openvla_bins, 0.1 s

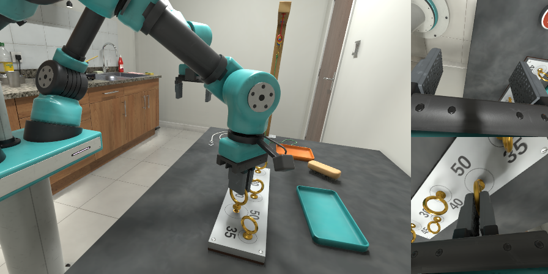R 71 99 482, -6 94 32, -76 16 -63, 6. L -42 -140 798, -6 94 33, 96 15 -24, 94. Camera 331, 6 -94 -33

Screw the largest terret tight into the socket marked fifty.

128 128 128 125 166 141 0 128 128 128 128 128 128 255
